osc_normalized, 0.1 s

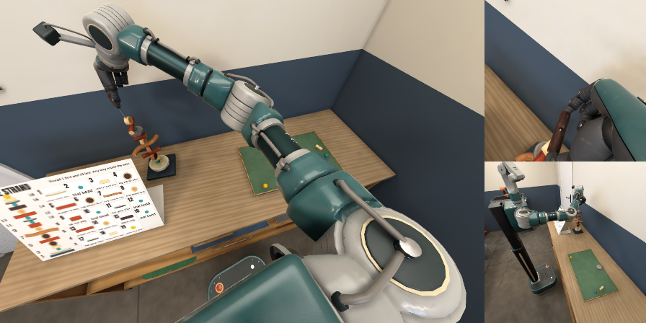R 702 112 391, -7 33 -94, 97 23 1, 36, tips 14 12 125, 15 81 126, 7 44 67, -10 41 60, -21 40 54. Base. Head -28 55. Camera 119 -35 688, 51 -27 -82, -46 -89 0

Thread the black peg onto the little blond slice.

[0.000, 0.000, 0.000, 0.000, 0.000, 0.000, 0.57, 0.000, 0.000, 0.000, 0.000, 0.000, 0.000, 0.000, 0.000, 0.000, 0.000, 0.000, 0.000, 0.000, 0.000, 0.000, 0.000, 0.000, 0.000, 0.000, 0.000]
